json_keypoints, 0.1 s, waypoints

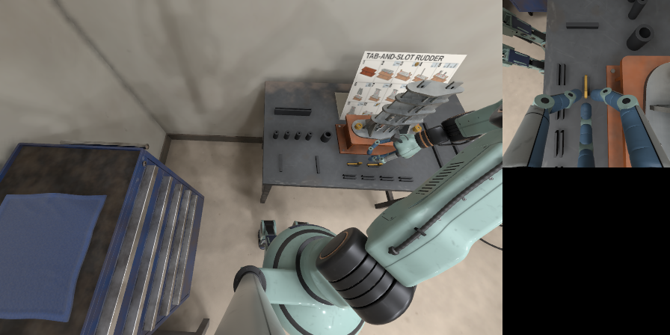R 364 -287 856, 0 51 -86, 87 -43 -25, 16, tips 0 -16 147, 14 8 146, -14 8 147. Base. Camera 29 211 1501, 37 2 -93, 5 -100 0
{"arm": {"points": [363.7, -348.1, 959.7, 347.9, -279.6, 860.8, 379.5, -295.2, 851.6], "thumb": [0.0, -16.2, 146.7], "index": [14.1, 8.4, 146.2], "middle": [-14.1, 8.0, 146.8]}, "base": [0.0, 0.0, 0.000]}

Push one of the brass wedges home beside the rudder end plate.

{"arm": {"points": [363.9, -346.8, 959.5, 348.2, -278.6, 860.3, 379.4, -294.1, 851.3], "thumb": [0.0, -15.8, 146.2], "index": [13.7, 8.1, 146.4], "middle": [-13.3, 8.2, 146.4]}, "base": [0.0, 0.7, 0.000]}
